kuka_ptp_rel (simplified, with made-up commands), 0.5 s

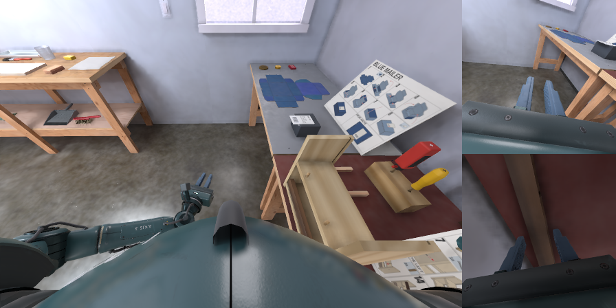R joints 67 87 -131 42 137 -42 -48, 159 -811 814, -3 -21 -98, 18 96 -21, 50. L joints 26 38 -84 98 -60 -55 -69, 464 101 810, 95 -25 -19, -25 -97 0, 20. Torso joints 437. Base. Head 0 49. Camera 107 0 1362, 66 0 -75, 0 -100 0

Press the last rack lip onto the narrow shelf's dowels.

R: PTP_REL {A1 -15.14, A2 -3.43, A3 11.01, A4 -4.84, A5 9.81, A6 -3.24, A7 -6.02}
R: GRIP(41.0)
L: PTP_REL {A1 0.02, A2 -0.02, A3 0.01, A4 0.00, A5 0.05, A6 0.01, A7 -0.05}
